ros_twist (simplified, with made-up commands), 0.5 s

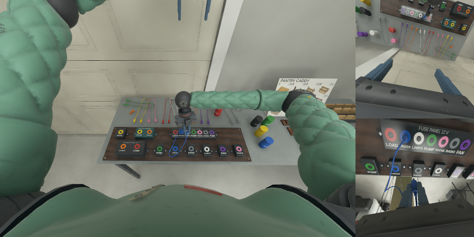R 488 -55 187, -36 -12 -93, 33 -95 0, 13. L 841 -69 634, 0 0 -100, 0 100 0, 110. Base. Head 0 54. Camera 140 -2 817, 58 0 -82, 0 -100 0

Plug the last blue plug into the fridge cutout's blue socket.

right_twist: {linear: {x: -0.077, y: 0.126, z: -0.120}, angular: {x: -0.19, y: 0.43, z: 0.30}}
right_gripper: {position: 0.000}
left_twist: {linear: {x: 0.000, y: 0.003, z: 0.000}, angular: {x: 0.00, y: 0.00, z: 0.00}}
left_gripper: {position: 0.110}
cmd_vel: {linear: {x: 0.000, y: 0.000}, angular: {z: 0.000}}
head: {pan: 0.00, tilt: 0.00}
